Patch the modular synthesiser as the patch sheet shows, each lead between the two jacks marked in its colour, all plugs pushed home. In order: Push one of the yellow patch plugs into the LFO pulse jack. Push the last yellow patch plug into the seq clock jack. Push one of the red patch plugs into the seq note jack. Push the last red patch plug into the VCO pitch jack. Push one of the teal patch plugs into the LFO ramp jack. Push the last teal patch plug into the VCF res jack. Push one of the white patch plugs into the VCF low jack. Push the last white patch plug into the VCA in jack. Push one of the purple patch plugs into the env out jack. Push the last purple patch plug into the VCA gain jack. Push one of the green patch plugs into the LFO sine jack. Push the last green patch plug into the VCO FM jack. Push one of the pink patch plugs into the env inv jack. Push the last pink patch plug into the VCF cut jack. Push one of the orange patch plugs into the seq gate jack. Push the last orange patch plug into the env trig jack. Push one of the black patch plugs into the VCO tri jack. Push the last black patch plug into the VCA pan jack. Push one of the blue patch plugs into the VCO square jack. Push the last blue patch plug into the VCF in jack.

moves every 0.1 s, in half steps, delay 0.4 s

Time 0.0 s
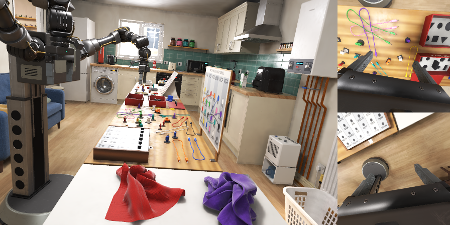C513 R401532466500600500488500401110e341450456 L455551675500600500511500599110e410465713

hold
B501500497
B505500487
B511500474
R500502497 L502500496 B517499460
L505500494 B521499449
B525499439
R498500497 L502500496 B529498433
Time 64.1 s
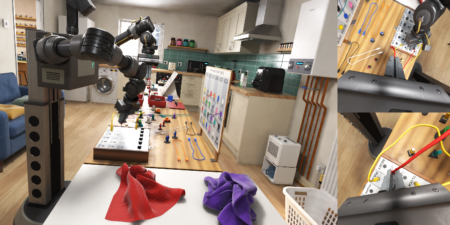C513 R448584527468588534572499570009e438496455 L475530554510591459403500475002e456454643

R500502500
R499506498
R499510498
R500512500
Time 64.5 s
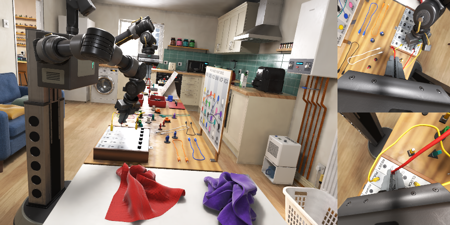C513 R448584527468588534572499570009e438496455 L475530554510591459403500475002e456454643

R500512500
R500514500498498501500
R500516500
R500518500
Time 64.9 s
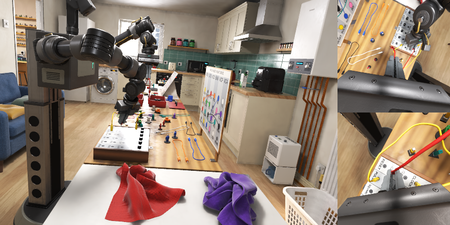C513 R448585527468588534572499570009e438497455 L475530554510591459403500475002e456454643

R500522500
R500524500e505508504
R500524500
R500524500
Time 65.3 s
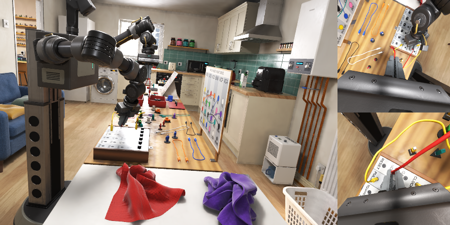C513 R448587527467588534571500570009e439499456 L475529554510591459403500475002e456454643

hold
hold
R500508500
R499500498
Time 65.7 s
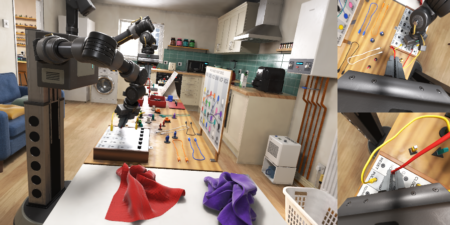C513 R448589527467588534571500570009e440499457 L475529554510591459403500475002e456454643

R499498498
hold
hold
hold
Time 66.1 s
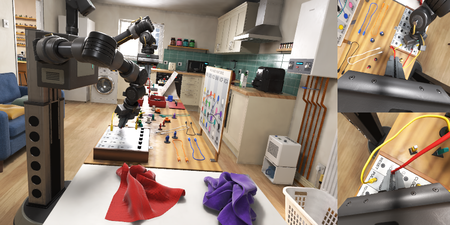C513 R448589527467588534571500570009e440499457 L475530554510591459403500475002e456454643

R500498500500500500500
hold
hold
hold
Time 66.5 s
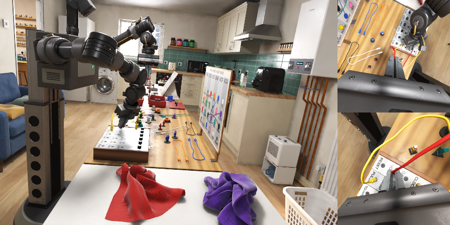C513 R448589527467588534571500570009e440499457 L475529554510591459403500475002e456454643

hold
hold
hold
hold
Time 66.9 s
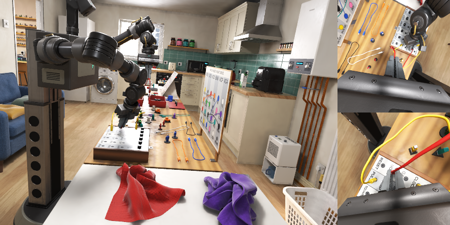C513 R448589527467588534571500570009e440499457 L475530554510591459403500475002e456454643

hold
hold
hold
hold
R500498500500500500510
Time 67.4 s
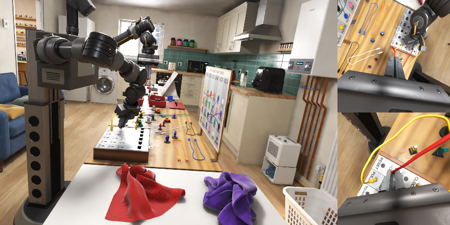C513 R448589527467588534571500570009e440499457 L475530554510591459403500475002e456454643

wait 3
R500496497
R505484494
R512468489
R517450482
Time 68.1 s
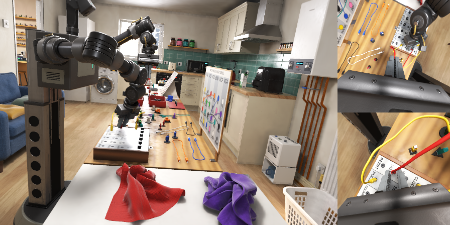C513 R448589527467588534571500570019e440499457 L475530554510591459403500475002e456454643

R521436479
R523420477
R531410481500504500500e482440493
R553412497501518502500e491446504
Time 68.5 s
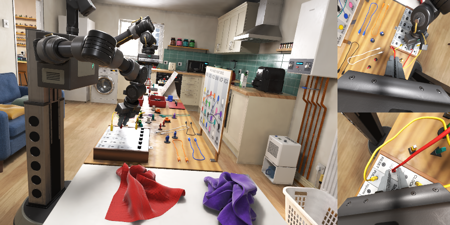C513 R449585525467588534571500570019e438495456 L475530554510591459403500475002e456454643

R575426516501534502508
R595448536502548503500
R599468545502552503517
R589482545502548503500
